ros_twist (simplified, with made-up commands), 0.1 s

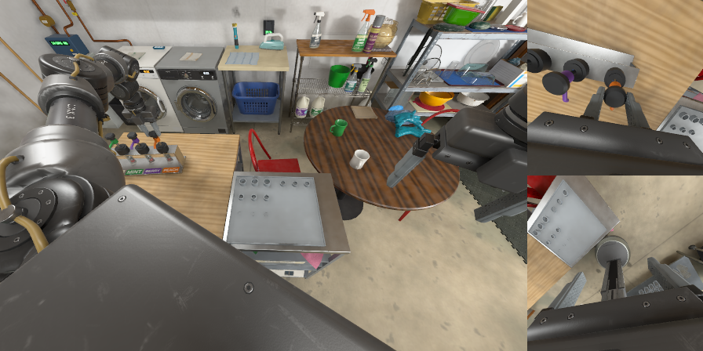R 367 -124 1358, 0 0 -100, 0 -100 0, 110. L 408 776 1078, 0 0 -100, 56 -83 0, 36. Base. Head 30 53. Camera 114 37 1591, 52 30 -80, 50 -87 0

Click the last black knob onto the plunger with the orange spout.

right_twist: {linear: {x: 0.000, y: 0.000, z: 0.000}, angular: {x: 0.00, y: 0.00, z: 0.00}}
right_gripper: {position: 0.110}
left_twist: {linear: {x: -0.001, y: 0.007, z: -0.060}, angular: {x: 0.00, y: 0.00, z: 0.00}}
left_gripper: {position: 0.027}
cmd_vel: {linear: {x: 0.000, y: 0.000}, angular: {z: 0.00}}
head: {pan: 0.00, tilt: 0.00}
